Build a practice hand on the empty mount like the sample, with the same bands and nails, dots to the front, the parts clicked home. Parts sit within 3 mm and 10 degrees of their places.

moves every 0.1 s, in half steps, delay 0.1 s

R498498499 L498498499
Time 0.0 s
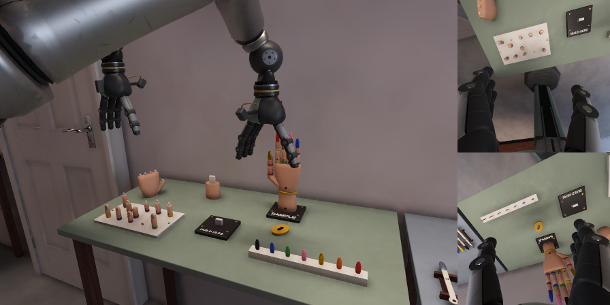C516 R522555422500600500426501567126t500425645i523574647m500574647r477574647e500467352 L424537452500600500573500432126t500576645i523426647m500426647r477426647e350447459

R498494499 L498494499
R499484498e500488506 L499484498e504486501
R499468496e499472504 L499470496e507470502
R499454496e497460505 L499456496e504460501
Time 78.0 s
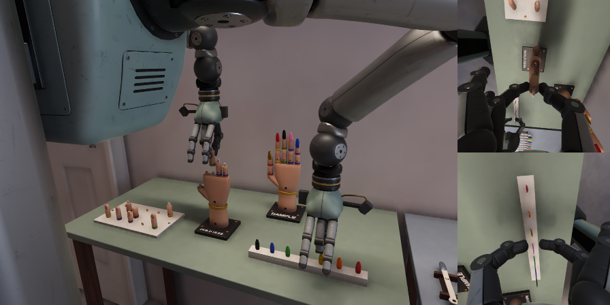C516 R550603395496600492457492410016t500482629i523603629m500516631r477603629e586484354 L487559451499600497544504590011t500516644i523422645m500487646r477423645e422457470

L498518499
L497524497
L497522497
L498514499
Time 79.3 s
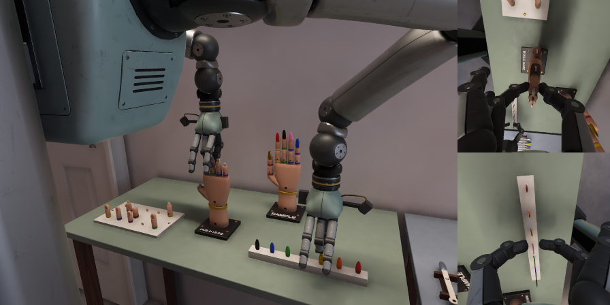C516 R550603395496600493457492410016t500482629i523603629m500516631r477603629e586484354 L487566451499600497543503590011t500515644i523422645m500487646r477423645e423461470

L496526499498500501500t500476488m500536478
Lt500474486m500540474
Lt500471483m500544469
Lt500468481m500547464
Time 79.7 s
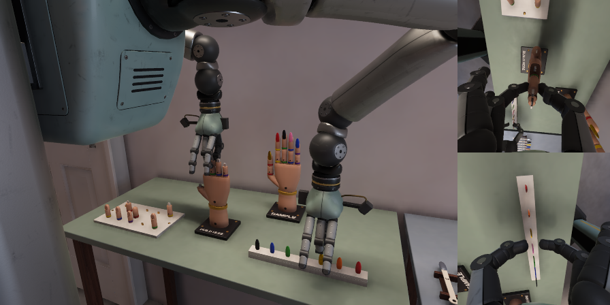C516 R550603395496600493457492410016t500482629i523603629m500516631r477603629e586484354 L487566451499600496543504590010t500514643i523422645m500487645r477423645e423462470

Lt500467480m500549462
hold
L493512498t500468480
L493502498
L495496497
L495492497
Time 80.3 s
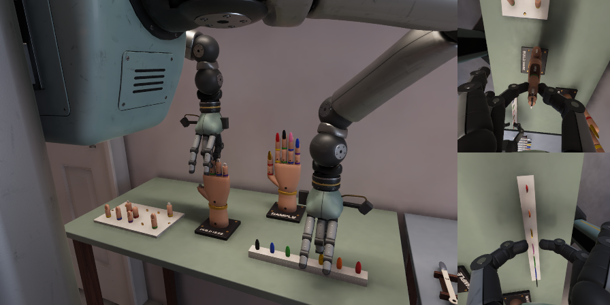C516 R550604395496600492457491410016t500482629i523603629m500516631r477603629e586485354 L487566451499600496543504590009t500514643i523422645m500487645r477423645e423462470

L495492497
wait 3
Lt500482491m500529485
Lt500499500m500501500
Lt500501500m500499500
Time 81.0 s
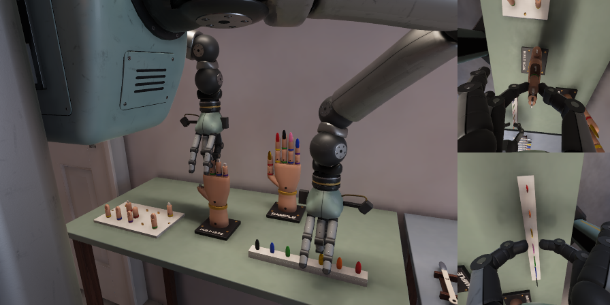C516 R550603395496600492457492410016t500482629i523603629m500516631r477603629e586484353 L487566451499600496543504590011t500515644i523422645m500487646r477423645e423462470

hold
Lm500501499
Li500498499r500498499
Lt500497499
L490492501t500501499m500497500
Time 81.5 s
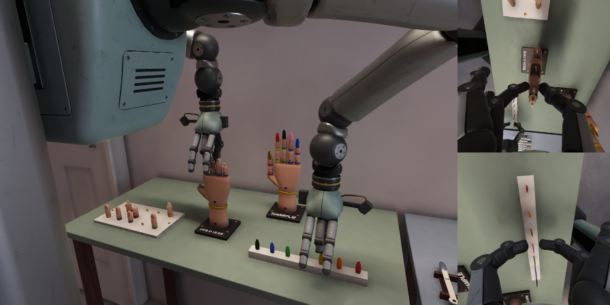C516 R550603395496600492457492410016t500482629i523603629m500516631r477603629e586484354 L487565451499600496543504590015t500517644i523421645m500485646r477422644e423461470

L477482506t500505500i500491495m500493500r500491496
L454496515t500507500i500485491m500493500r500484491
L432528525502500499500i500484490
L419556531t500503500i500486491m500498500r500488491e440522517
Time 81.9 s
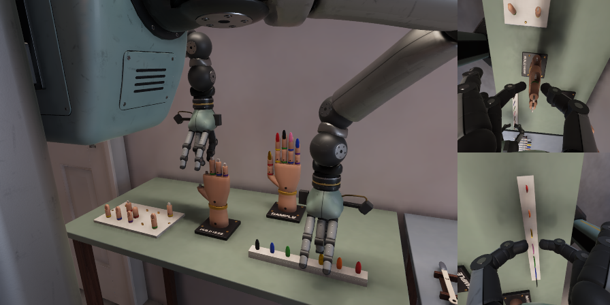C516 R550603395496600493457492410016t500482629i523603629m500516631r477603629e586484354 L478566455499600497543504590027t500523644i523408637m500478646r477408637e414461473

L419568531501500498500i500491493r500491493
L424570527t500500501
L426572527504502499500i500497497
L428574526r500497498
